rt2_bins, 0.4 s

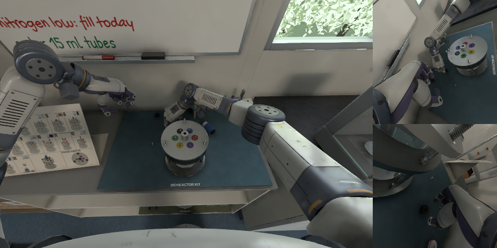R 619 75 847, 22 13 -97, -51 86 0, 26, tips 15 19 124, 15 75 125, 6 43 74, -10 41 66, -21 39 59. L 473 216 1095, 0 0 -100, -65 76 0, 17, tips 17 -24 106, 17 -69 107, 6 -44 74, -10 -40 66, -21 -39 60. Base. Head 0 50. Camera 127 0 1435, 64 0 -77, 0 -100 0

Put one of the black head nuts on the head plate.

0 128 129 120 128 128 128 187 128 128 128 128 128 128 128 128 128 128 128 128 128 128 128 128 128 128 128 128 128 209 128 128 128 128 128 128 128 128 128 128 128 128 128 128 128 128 128 128 128 128
